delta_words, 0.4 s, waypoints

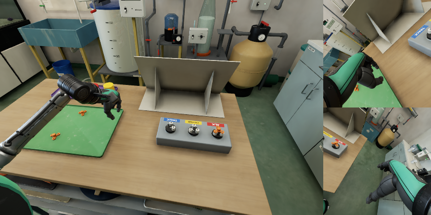R 413 275 164, 0 100 -1, 29 1 96, 96, tips 15 -12 123, 21 106 124, 4 106 125, -13 107 122, -28 104 102. L -190 425 448, 0 100 3, -32 3 -95, 16, tips 15 -25 124, 15 -68 126, 7 -44 74, -10 -40 66, -21 -39 59. Base. Head 17 39. Camera 532, -1 66 75, 100 1 0

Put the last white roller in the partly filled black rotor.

R right 0 tipaway 0t500500500 L left 95 down 10 away 21 ccw 4 close 1t500500500i499500500m500500500r500500500l500500500 B500500500
